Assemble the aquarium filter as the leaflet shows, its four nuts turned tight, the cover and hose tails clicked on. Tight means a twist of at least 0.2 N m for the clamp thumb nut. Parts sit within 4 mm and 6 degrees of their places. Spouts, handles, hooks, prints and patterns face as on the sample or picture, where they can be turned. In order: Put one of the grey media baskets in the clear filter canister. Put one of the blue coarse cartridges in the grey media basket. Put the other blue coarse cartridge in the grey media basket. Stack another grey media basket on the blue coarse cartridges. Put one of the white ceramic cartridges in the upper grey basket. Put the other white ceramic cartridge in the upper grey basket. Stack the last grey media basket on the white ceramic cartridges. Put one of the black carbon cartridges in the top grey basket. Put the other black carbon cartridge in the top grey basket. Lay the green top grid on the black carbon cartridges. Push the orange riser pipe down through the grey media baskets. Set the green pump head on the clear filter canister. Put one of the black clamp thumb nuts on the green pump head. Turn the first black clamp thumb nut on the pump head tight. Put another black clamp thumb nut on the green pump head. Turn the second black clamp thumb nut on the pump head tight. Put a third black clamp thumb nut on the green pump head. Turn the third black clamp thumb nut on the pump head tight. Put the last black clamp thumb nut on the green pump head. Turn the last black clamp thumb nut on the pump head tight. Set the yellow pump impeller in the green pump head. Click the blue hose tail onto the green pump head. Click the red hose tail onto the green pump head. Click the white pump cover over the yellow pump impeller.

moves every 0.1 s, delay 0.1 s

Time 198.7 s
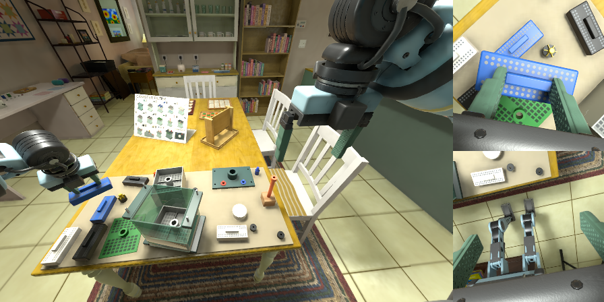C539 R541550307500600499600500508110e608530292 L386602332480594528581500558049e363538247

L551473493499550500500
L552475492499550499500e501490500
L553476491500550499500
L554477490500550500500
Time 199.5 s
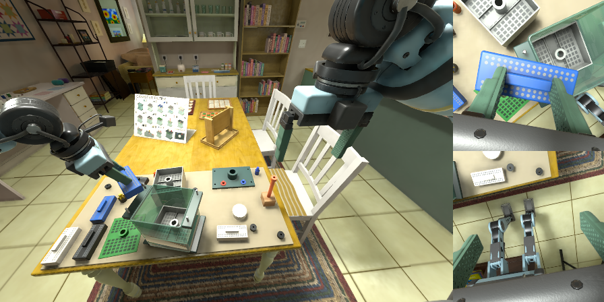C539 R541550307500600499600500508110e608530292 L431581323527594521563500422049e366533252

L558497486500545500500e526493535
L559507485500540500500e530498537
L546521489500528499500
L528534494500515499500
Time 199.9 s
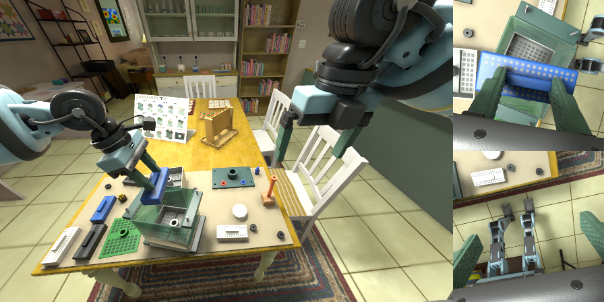C539 R541550307500600499600500508110e608530292 L456580317534594500500500400049e377531267

L512538497500506500500
L504537498
L501536499
L500536500e500514502
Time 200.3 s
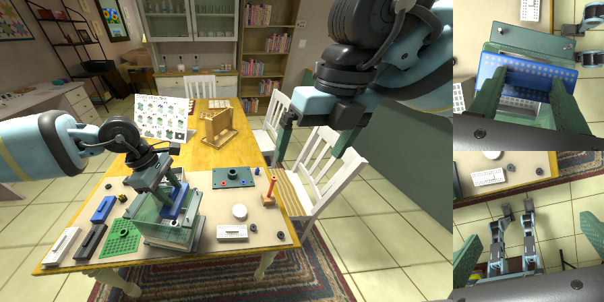C539 R541551307500600499600500508110e608530292 L464596315534594495485500401049e381538273

L501536500e502513503
L501537500e503515504
L501536500e503516503
L501535499e503517503
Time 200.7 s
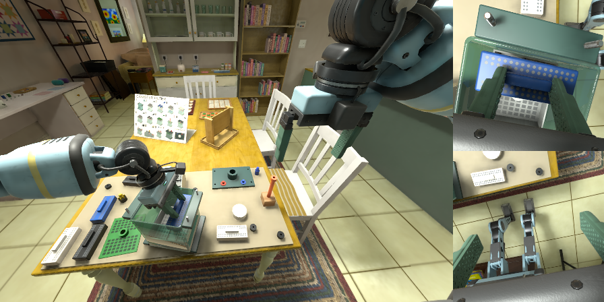C539 R541550307500600499600500508110e608530292 L464611315534594495486500401049e382544274

L501530500e504514503
L501526500
L500513500
L499505499
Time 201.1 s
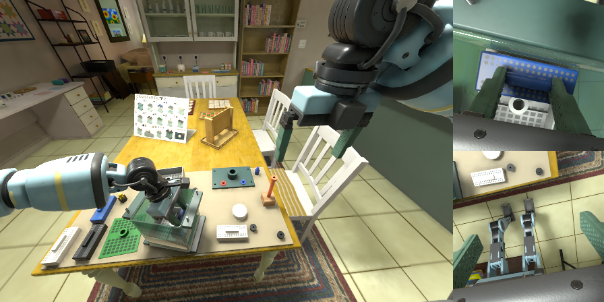C539 R541550307500600499600500508110e608530292 L465625315535594495486500401049e384551276

hold
L500500500
hold
L500503501500501500500
L499506501
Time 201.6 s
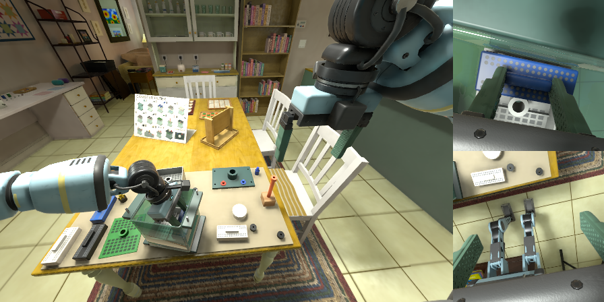C539 R541550307500600499600500508110e608530292 L465626314535594495486500401049e384552276

L499507501
L500507500
L501507500
L500507500
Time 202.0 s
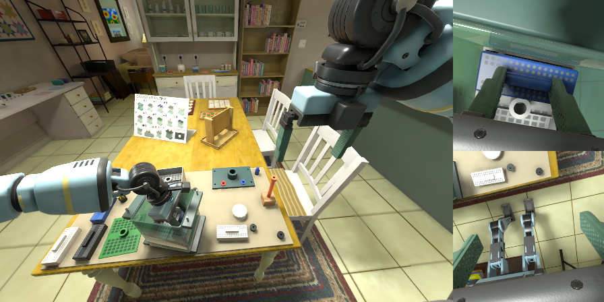C539 R541550307500600499600500508110e608530292 L464629315535594495485500401049e384553276

L500504501
hold
hold
hold
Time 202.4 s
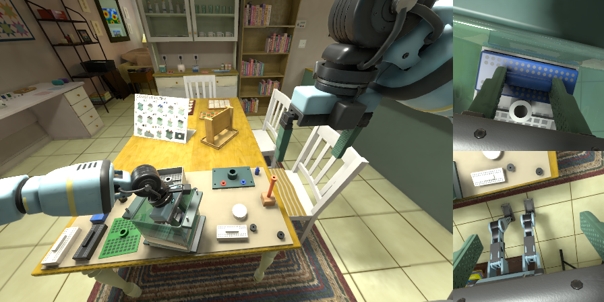C539 R541550307500600499600500508110e608530292 L465631315535594495485500401049e385554276

L500507499
L500515499
L500516499
L500513500
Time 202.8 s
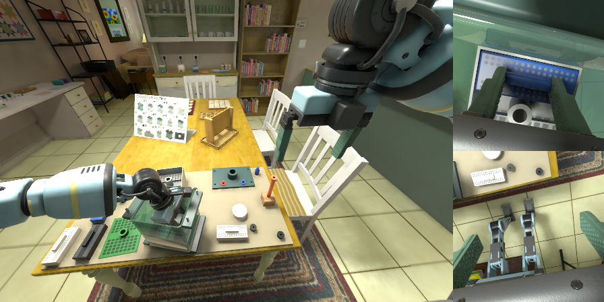C539 R541550307500600499600500508110e608530292 L465634315535594495485500401049e385556276

L499511500
L499509500
hold
hold
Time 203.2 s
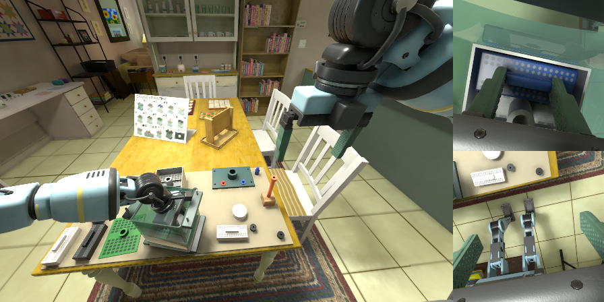C539 R541550307500600499600500508110e608530292 L465639315535594495485500401049e386559277

hold
L500501499500500500513
hold
hold
hold
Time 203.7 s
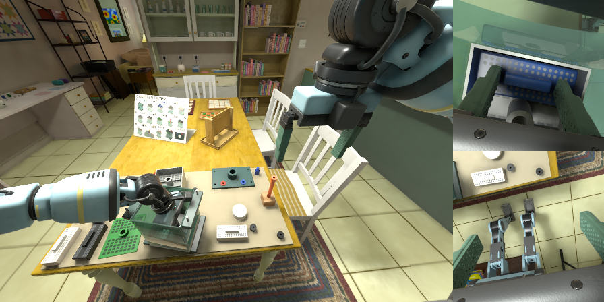C539 R541550307500600499600500508110e608530292 L464640315535594495485500401061e386559276

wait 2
L500490501
L500478501e497486500
L500463500e495478499
L500450500500499500500e492474496
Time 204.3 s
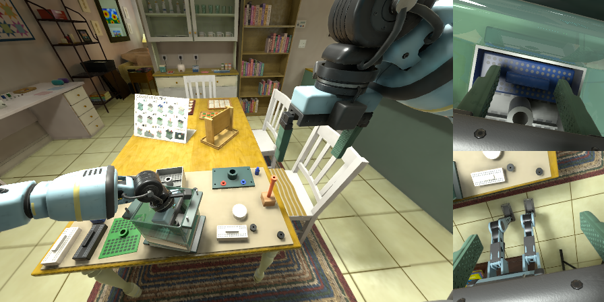C539 R541550307500600499600500508110e608530292 L465637315535594495485500401062e385556276

L497440502500493500500e489470492
L491436504500485500500e486468487
L480441508500472500500e482469480
L469450512500460500500
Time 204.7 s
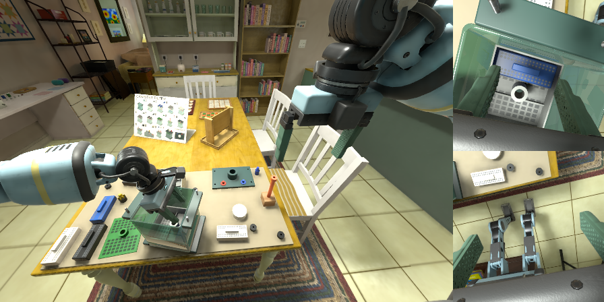C539 R541550307500600499600500508110e608530292 L463611315535594499496501400062e380544273

L459465514499454500500
L453478515499451500503
L449489516500450500500e483491474
L447497516500450500500
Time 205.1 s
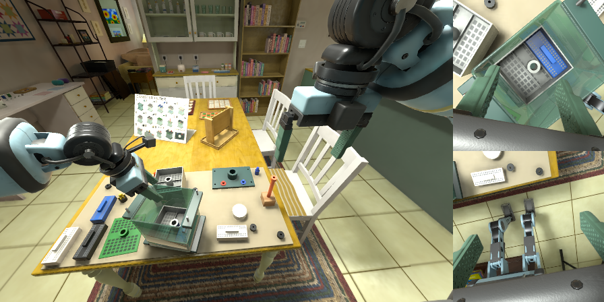C539 R541551307500600499600500508110e608530292 L446594321528594520559500419065e371536261

L446504515500449500500
L446511513500449500500
L447514513500450500500e496502494
L448517512500450500500
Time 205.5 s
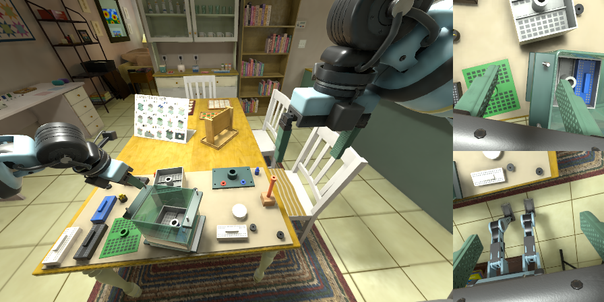C539 R541551307500600499600500508110e608530293 L423596328507594534598499482065e366536253

L449520511500449501500
L451522509500450500500
L453526508500450500500e506507512
L455528507500450500500e509507516
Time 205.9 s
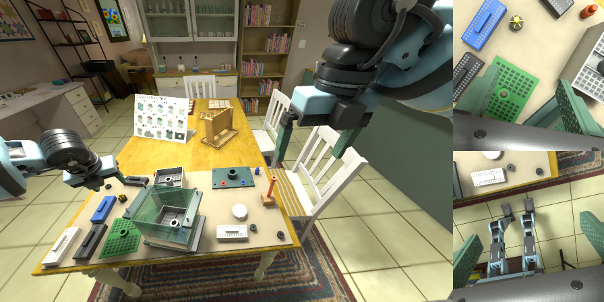C539 R541551307500600499600500508110e608530292 L400604333483594529584499554065e366538254

L457531507500450500500e512512520
L458535506500451501500e514515521
L462543505500459501500
L466548505500468500500
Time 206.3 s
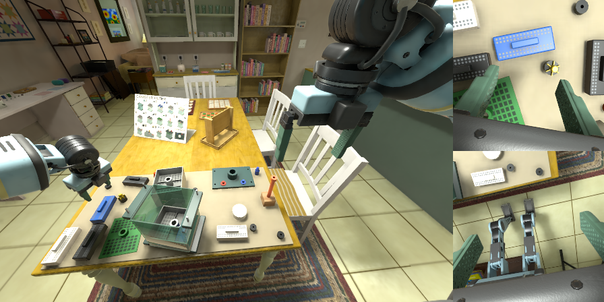C539 R541550307500600499600500508110e608530292 L381617336468594509524499597065e371543262

L477542504501481500500
L490531502501492500500
L498516501
L500505500
